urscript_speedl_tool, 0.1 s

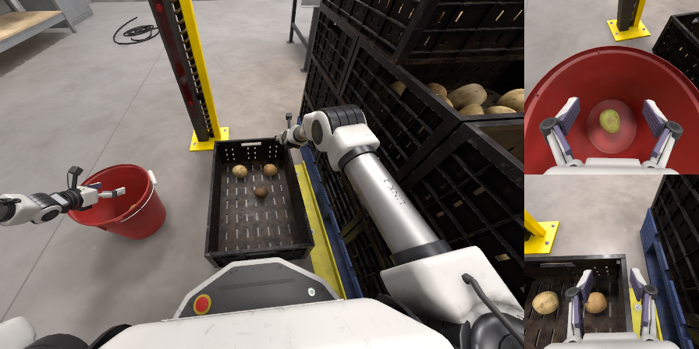R 110 629 719, -7 65 76, 100 -1 10, 60. L -592 620 410, 17 64 75, 98 0 -22, 96. Camera 878, 0 79 61, 100 0 0

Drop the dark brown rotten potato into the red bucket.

speedl(in_tool([0.000, 0.000, 0.000, 0.00, 0.00, 0.00]), a=5) # right
rq_move(96) # right
speedl(in_tool([-0.004, -0.002, -0.002, 0.00, 0.00, 0.00]), a=5) # left
rq_move(0) # left
